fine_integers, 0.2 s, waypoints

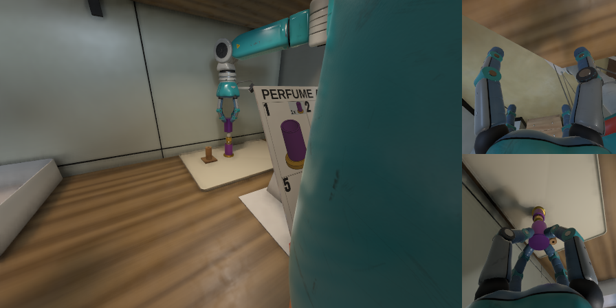R 432 -585 156, -1 0 -100, 23 97 -1, 26, tips 0 -20 122, 20 0 122, 0 20 122, -20 0 122. L 335 105 165, 0 0 -100, 0 -100 0, 126, tips 0 73 123, 73 0 123, 0 -73 123, -73 0 123. Base. Head -60 23. Camera 123 -80 260, 47 -79 -39, -86 -51 0
43219,-58546,15632,-3654,-31090,60,2587,0,-1951,12240,1960,0,12206,0,1975,12248,-1977,0,12229,33534,10503,16504,-31401,-22,-19,12610,0,7270,12313,7279,0,12309,0,-7278,12309,-7279,0,12309,0,0,0,-10399,3989

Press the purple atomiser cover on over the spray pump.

43165,-58655,15458,-3644,-31098,41,1120,0,475,10746,-1287,0,10044,0,-1397,9983,1285,0,9952,33524,10496,16498,-31402,-21,-14,12610,0,7273,12311,7280,0,12308,0,-7278,12309,-7280,0,12308,-21,0,0,-10383,3996
